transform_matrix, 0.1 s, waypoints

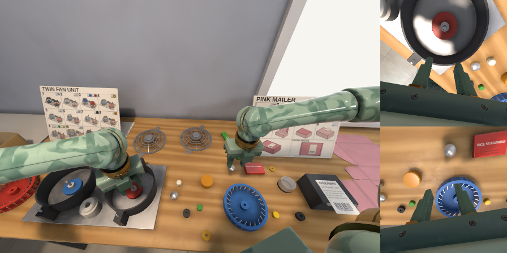R 349 -283 941, 0 1 -100, -24 -97 -1, 41. L 389 87 940, 0 0 -100, 19 -98 0, 40. Base. Camera 143 -28 1384, 70 -25 -67, -34 -94 0
right matrix: 0.971 -0.238 0.004 0.349 -0.238 -0.971 0.009 -0.283 0.001 -0.010 -1.000 0.941; gripper: 0.041
left matrix: 0.983 0.186 0.004 0.389 0.186 -0.983 0.005 0.087 0.005 -0.004 -1.000 0.940; gripper: 0.040
base: 0.000 0.000 0.000

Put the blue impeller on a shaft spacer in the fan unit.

right matrix: 0.971 -0.238 0.004 0.350 -0.238 -0.971 0.009 -0.283 0.001 -0.010 -1.000 0.941
left matrix: 0.982 0.189 0.005 0.389 0.189 -0.982 0.001 0.087 0.005 -0.001 -1.000 0.940
base: -0.001 -0.001 -0.003
